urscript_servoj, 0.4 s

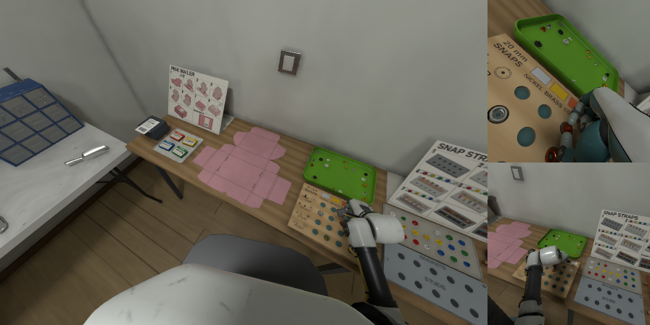R joints -16 26 114 11 -61 24, 374 -353 822, 0 0 -100, 98 -19 0, 5, tips 18 32 107, 18 60 108, 6 44 65, -10 43 58, -22 41 52. Torso joints 404. Base. Camera 67 11 1498, 58 13 -80, 20 -98 0
servoj([-0.2759, 0.4572, 1.9851, 0.1836, -1.0583, 0.4268])
rq_move(241)
set_thumb([0.018, 0.032, 0.107])
set_index([0.018, 0.060, 0.108])
set_middle([0.006, 0.044, 0.065])
set_ring([-0.010, 0.043, 0.058])
set_little([-0.022, 0.041, 0.052])
set_torso([0.404])
set_base([0.000, 0.000, 0.0000])

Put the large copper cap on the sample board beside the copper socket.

servoj([-0.2707, 0.4636, 1.9858, 0.1848, -1.0661, 0.4383])
rq_move(217)
set_thumb([0.017, 0.025, 0.107])
set_index([0.017, 0.067, 0.108])
set_middle([0.006, 0.044, 0.067])
set_ring([-0.010, 0.043, 0.060])
set_little([-0.022, 0.041, 0.054])
